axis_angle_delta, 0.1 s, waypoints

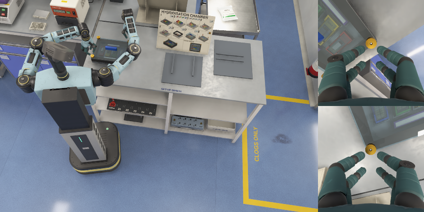R 576 -410 110, 0 0 -100, 56 83 0, 22, tips 19 -19 131, 19 20 131, -19 19 131, -19 -19 131. L 459 -103 111, 0 0 -100, -60 80 0, 22, tips 18 19 131, 19 -19 131, -19 -19 131, -19 19 131. Base. Camera -905 -412 1660, 48 -8 -88, -12 -99 3

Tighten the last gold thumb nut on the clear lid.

right position: 0.0 0.0 1.7; rotation: -0.52 -0.17 0.84 0.7; gripper: 2.3; thumb: 0.0 0.0 0.0; index: 0.0 0.1 0.0; middle: 0.0 0.0 0.0; ring: 0.0 0.0 0.0
left position: 0.0 0.0 1.8; rotation: 0.42 0.38 0.82 0.2; gripper: 2.3; thumb: 0.0 0.1 0.0; index: 0.0 0.0 -0.1; middle: 0.0 0.0 0.0; ring: 0.0 0.0 0.0
base: 0.0 0.0 0.0
